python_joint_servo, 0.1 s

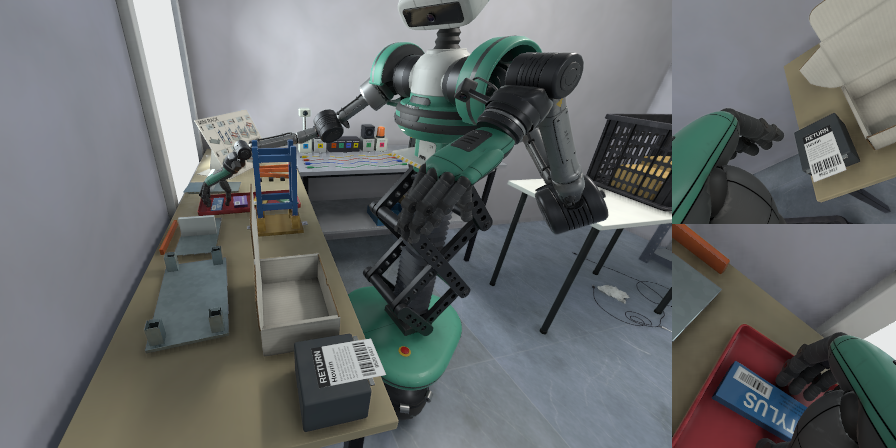R joints 45 28 -29 49 29 -44 17, 654 -367 19, 2 -1 -100, 98 -19 2, 49, tips 15 14 124, 21 79 126, 4 79 125, -12 80 122, -28 82 109. L joints -1 45 41 124 58 -99 0, 381 449 302, 0 0 -100, -100 0 0, 96, tips 15 12 123, 21 -106 124, 4 -106 125, -13 -107 122, -28 -104 102. Torso joints 286. Base. Camera 681 746 501, -37 -80 -47, -92 40 4
right.servo_j([0.785, 0.494, -0.513, 0.852, 0.513, -0.766, 0.289])
right.gripper.move(0.049)
right.move_thumb(0.015, 0.014, 0.124)
right.move_index(0.021, 0.079, 0.126)
right.move_middle(0.004, 0.079, 0.125)
right.move_ring(-0.012, 0.080, 0.122)
right.move_little(-0.028, 0.082, 0.109)
left.servo_j([-0.011, 0.778, 0.717, 2.163, 1.006, -1.728, 0.004])
left.gripper.move(0.096)
left.move_thumb(0.015, 0.012, 0.123)
left.move_index(0.021, -0.106, 0.124)
left.move_middle(0.004, -0.106, 0.125)
left.move_ring(-0.013, -0.107, 0.122)
left.move_little(-0.028, -0.104, 0.102)
torso.move(0.286)
base.move(0.000, 0.000, 0.000)

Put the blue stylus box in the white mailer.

right.servo_j([0.783, 0.492, -0.514, 0.846, 0.511, -0.760, 0.289])
right.move_thumb(0.015, 0.015, 0.124)
right.move_index(0.021, 0.078, 0.126)
left.servo_j([-0.009, 0.780, 0.714, 2.162, 1.006, -1.727, 0.006])
